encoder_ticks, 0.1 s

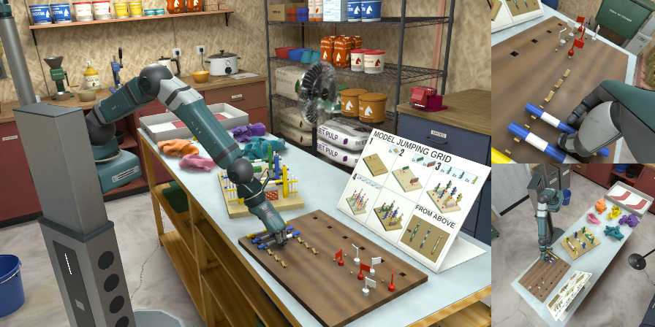R joints 85 54 86 13 39, 153 -642 36, 37 8 -92, -42 -87 -25, 10, tips 15 29 124, 15 64 125, 7 43 74. Torso joints 703. Base. Camera -702 -1179 684, 74 55 -37, 57 -82 -7
3012,2660,3022,2198,2492,10,15,29,124,15,64,125,7,43,74,703,0,0,2048

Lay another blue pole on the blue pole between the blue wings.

3011,2661,3022,2196,2492,9,15,31,124,15,63,125,7,43,74,703,0,0,2048
